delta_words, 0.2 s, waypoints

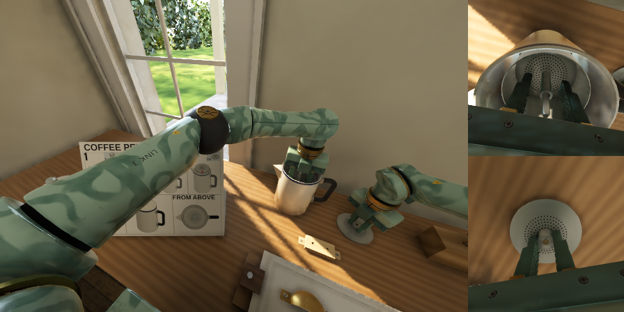R 400 494 261, -1 100 0, 34 1 -94, 21. L 216 398 364, 0 100 -1, 91 -1 -41, 40. Base. Camera 517, 0 62 78, 100 0 0

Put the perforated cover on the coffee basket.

R right 14 up 47 near 5 ccw 1 close 21 L right 1 up 53 away 1 tipaway 1 B500500500
